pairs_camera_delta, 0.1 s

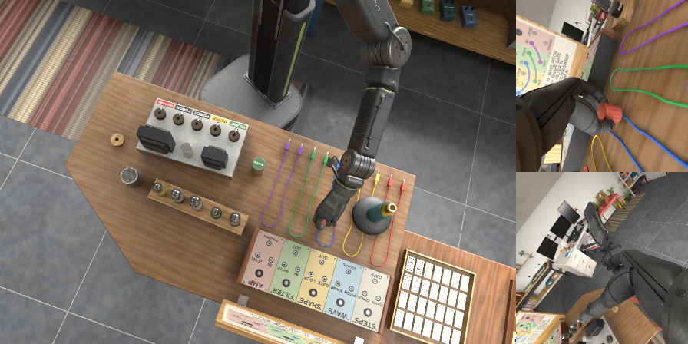R -511 -436 637, 51 86 5, -85 49 17, 81, tips 13 -10 103, 18 89 104, 3 90 105, -11 90 102, -24 88 86. L 193 140 983, 9 63 77, 73 -57 38, 26, tips 13 -19 104, 20 -58 105, 6 -57 105, -8 -34 51, -18 -33 46. Base. Camera 1821, 7 -27 -96

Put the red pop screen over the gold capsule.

R: position x=+0 y=+0 z=+0 rotation rx=+0.1 ry=+0.0 rz=+0.0 | L: position x=+5 y=-12 z=-43 rotation rx=+0.3 ry=-0.5 rz=-0.4 grip=-15 thumb thumb_x=+1 thumb_y=-13 thumb_z=-3 index index_x=-1 index_y=+5 index_z=-1 middle middle_x=+0 middle_y=+5 middle_z=-2 ring ring_x=+0 ring_y=+0 ring_z=-1 little little_x=+0 little_y=+0 little_z=-1 | base forward=+0 left=+0 turn_left=+0.0
